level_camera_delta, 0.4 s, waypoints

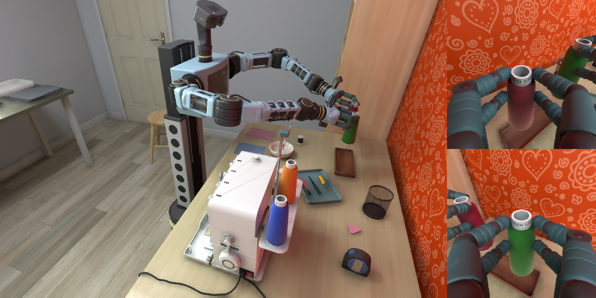R 500 478 933, 95 27 13, 13 0 -99, 26, tips 19 -21 131, 19 21 131, -19 22 131, -19 -22 131. L 554 485 1052, 55 26 -79, -82 0 -57, 23, tips 18 19 130, 19 -20 131, -19 -25 131, -19 24 131. Base. Camera 743, -1 55 84, 100 3 0

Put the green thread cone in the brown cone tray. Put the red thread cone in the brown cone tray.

R521597507501496499486t500514496i500476490m501475490r501525490 L515588501499502500485t500485494i501524489m501526490r501474490
